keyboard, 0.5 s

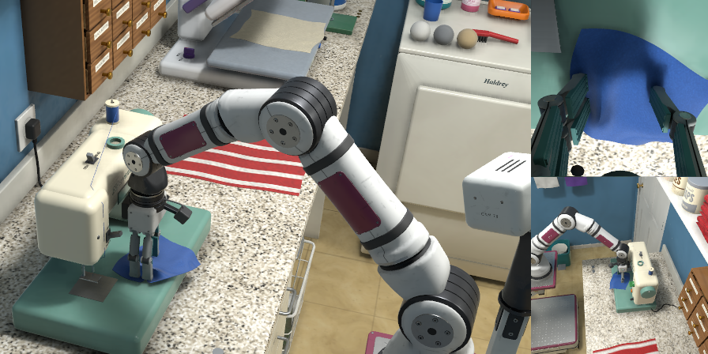R -148 1032 1249, 1 100 -1, 22 1 98, 62. Camera 2011, 5 55 84, 100 -8 0

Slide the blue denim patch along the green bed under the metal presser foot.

> d14 r37 s2 i1 j3 z38
